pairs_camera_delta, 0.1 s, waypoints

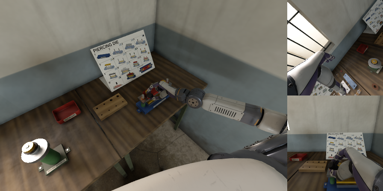R 37 -4 657, -76 41 51, -34 -91 23, 20, tips 15 28 124, 23 62 125, 6 64 125, -10 43 56, -22 41 51. L -590 62 128, 0 63 77, 35 73 -60, 96, tips 15 12 123, 21 -106 124, 4 -106 125, -13 -107 122, -28 -104 102. Base. Head -20 51. Camera 1518, 0 -63 -77

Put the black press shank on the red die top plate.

R: position x=+10 y=-19 z=+9 rotation rx=-4.7 ry=-0.2 rz=+9.2 grip=-15 thumb thumb_x=+1 thumb_y=+15 thumb_z=-4 index index_x=-1 index_y=-7 index_z=-2 middle middle_x=+0 middle_y=-8 middle_z=-3 ring ring_x=+0 ring_y=+0 ring_z=+0 little little_x=+1 little_y=-1 little_z=+1 | L: position x=+0 y=-1 z=+0 | base forward=+0 left=+0 turn_left=+0.0
